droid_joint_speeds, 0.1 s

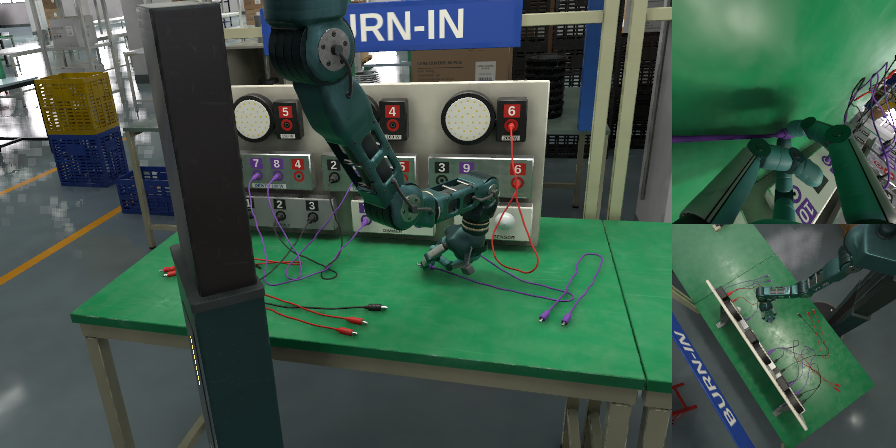R joints -18 23 66 5 -90 -110, 414 221 17, -43 56 -71, -43 56 71, 20, tips 0 30 106, 11 7 149, -11 6 149. Torso joints 740. Base. Camera -232 -895 676, 32 87 -39, 93 -37 -7

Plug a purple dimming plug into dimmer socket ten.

[0.00, -0.04, 0.55, 0.00, -0.51, 0.04, 0.88, 0.000, 0.000, 0.000, 0.000, 0.000, 0.000, 0.000, 0.000, 0.000, 0.000, 0.000, 0.000, 0.00]
